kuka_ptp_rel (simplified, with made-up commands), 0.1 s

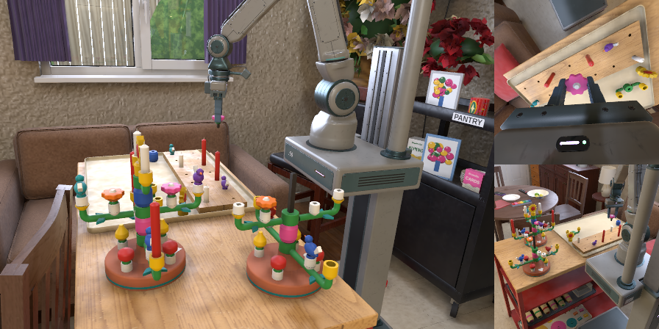R joints 5 12 -20 126 6 43 -10, 406 -149 230, 1 0 -100, 33 94 0, 38. Torso joints 589. Base. Camera 741 1062 493, -33 -89 -32, -94 33 4

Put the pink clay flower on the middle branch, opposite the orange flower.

PTP_REL {A1 -3.09, A2 -1.83, A3 1.45, A4 1.45, A5 -1.14, A6 0.17, A7 5.30}
GRIP(28.1)
